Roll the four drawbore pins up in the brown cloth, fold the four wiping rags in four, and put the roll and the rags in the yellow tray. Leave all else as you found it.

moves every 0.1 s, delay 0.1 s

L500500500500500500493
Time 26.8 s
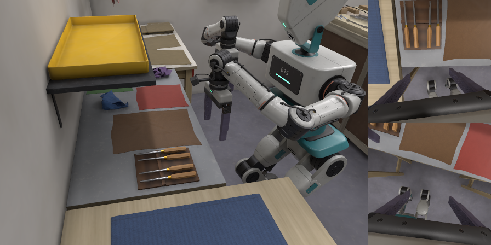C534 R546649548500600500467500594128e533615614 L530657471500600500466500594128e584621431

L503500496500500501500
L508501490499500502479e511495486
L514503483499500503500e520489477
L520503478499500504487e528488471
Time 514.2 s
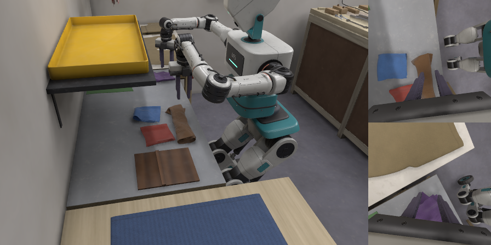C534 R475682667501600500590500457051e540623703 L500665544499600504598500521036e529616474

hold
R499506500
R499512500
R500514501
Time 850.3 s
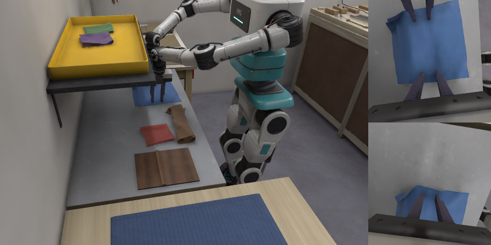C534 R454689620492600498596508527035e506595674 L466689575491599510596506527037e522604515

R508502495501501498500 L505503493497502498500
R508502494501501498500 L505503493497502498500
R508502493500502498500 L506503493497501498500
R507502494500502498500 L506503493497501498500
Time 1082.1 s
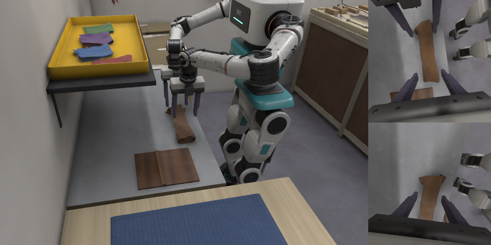C534 R493675542504599484598500521079e496609628 L502667505495599512598502521077e558586445

R502505497503500501500 L499522501500500499500
R501502498 L500511501
hold
hold
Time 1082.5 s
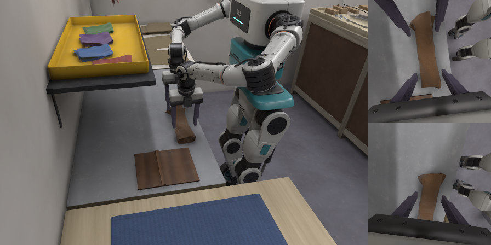C534 R494677540503599488598500521079e496609623 L502677505498599512598500521081e556590447

hold
R500504499 L499503500
R500508498 L499507501
R500511498 L500511502
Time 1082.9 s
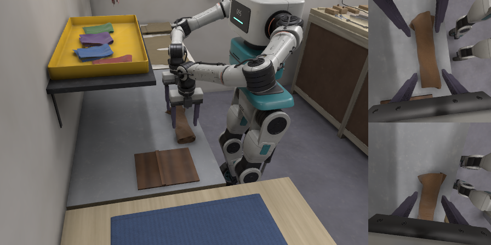C534 R494678540503599488598500521079e496609623 L502678505497599512598500521081e556591447

R501513497 L499513503
R501514497 L499514504
R501514497 L499514504
R501514496 L499514503
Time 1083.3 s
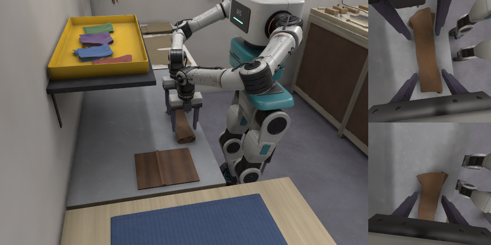C534 R494684539503599488598500521079e498611622 L502684507498599512598500521081e554593448

R501514497 L499513503
R501511497 L500510502
R500507498 L500507502
hold
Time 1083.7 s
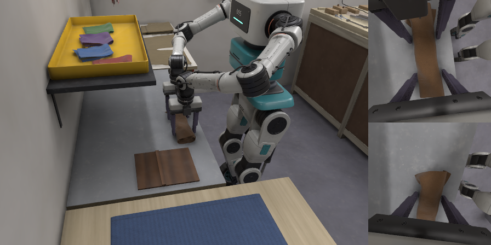C534 R495689538503599488598500521079e499614620 L501689508498599512598500521081e553596450

R500501500
L500501500
hold
R500501500500500500493 L500501500500500500493
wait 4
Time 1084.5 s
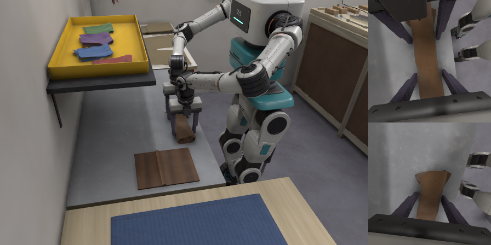C534 R495689537503599488598500521078e499614620 L501689508497599512598500521081e553597450

L500501500500500500497
hold
hold
hold
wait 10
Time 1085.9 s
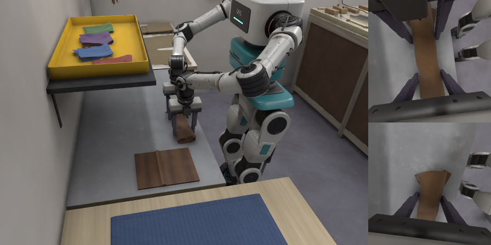C534 R495689537503599488598500521072e499614620 L501689508497599512598500521071e553597450

hold
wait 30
R500501500500500500493 L500501500501500500493
hold
hold
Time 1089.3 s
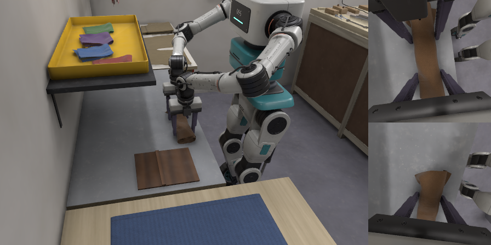C534 R495689537503599488598500521072e499614620 L501689508497599512598500521071e553597450

R500501500500500500493 L500501500500500500504
L500501500500500499495
R500501500500500500497
L500501500500500500500
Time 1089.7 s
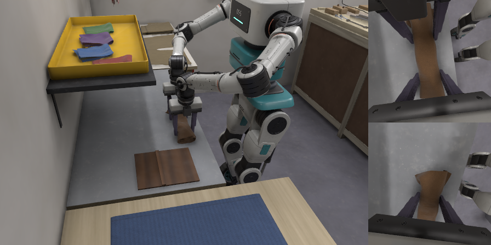C534 R495689537503599488598500521062e499614620 L501689508498599513598500521065e553597450

hold
hold
hold
R500501500500500500493 L500501500500500500493
